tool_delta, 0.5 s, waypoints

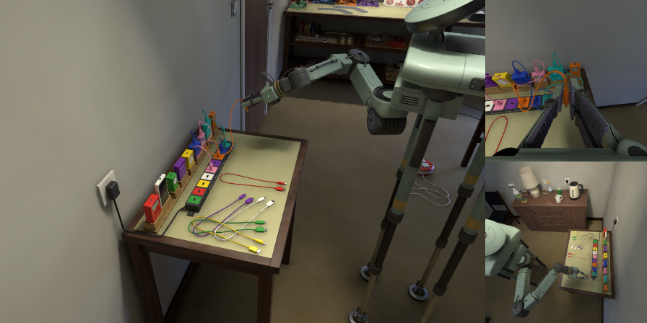R 16 671 1339, -80 54 26, 34 5 94, 10. Base. Camera 872, 0 58 81, 100 0 0

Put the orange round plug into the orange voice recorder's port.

R563533570506542494490 B500500500
